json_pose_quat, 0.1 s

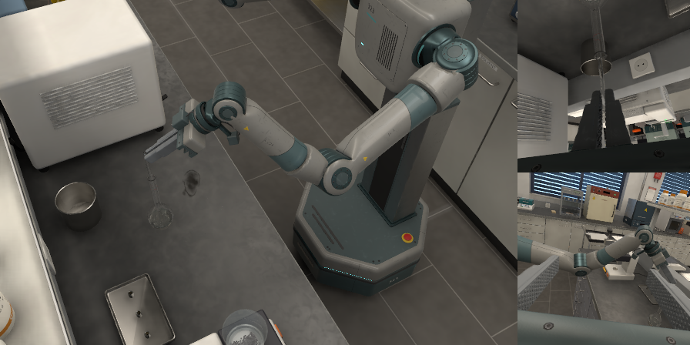R 404 -168 1395, 31 94 -14, 95 -30 7, 128. L 867 97 1193, 67 -32 -67, 43 90 0, 6. Camera 1041 964 2195, -30 -55 -78, -89 46 1
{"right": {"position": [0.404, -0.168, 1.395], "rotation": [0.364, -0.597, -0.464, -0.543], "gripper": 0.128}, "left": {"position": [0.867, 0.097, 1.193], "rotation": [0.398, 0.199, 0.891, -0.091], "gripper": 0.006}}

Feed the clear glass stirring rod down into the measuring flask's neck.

{"right": {"rotation": [0.364, -0.597, -0.465, -0.543]}, "left": {"position": [0.866, 0.097, 1.158], "gripper": 0.000}}
